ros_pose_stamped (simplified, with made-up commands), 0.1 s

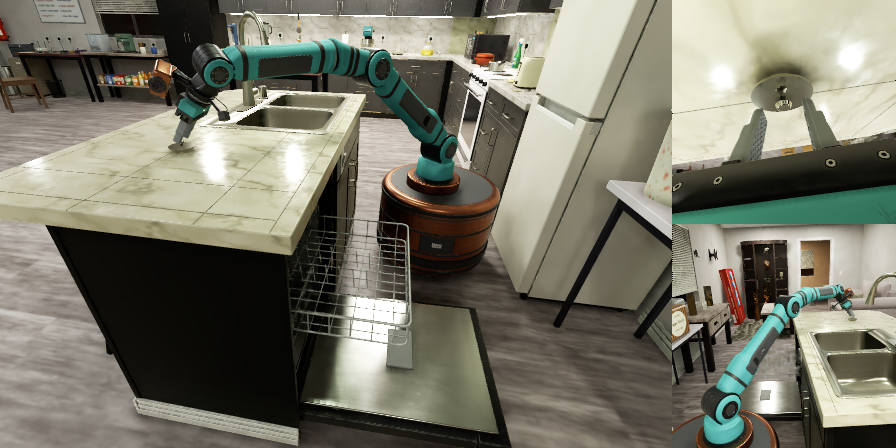R 1180 -25 849, 45 -34 -83, 60 80 0, 42. Camera 1331 1000 1131, -48 -71 -52, -83 55 2
pose: {position: {x: 1.1800, y: -0.0249, z: 0.8493}, orientation: {x: 0.301, y: 0.907, z: -0.093, w: 0.278}}
gripper: {position: 0.0422}

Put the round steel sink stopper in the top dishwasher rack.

pose: {position: {x: 1.1855, y: -0.0293, z: 0.8357}, orientation: {x: 0.302, y: 0.907, z: -0.093, w: 0.279}}
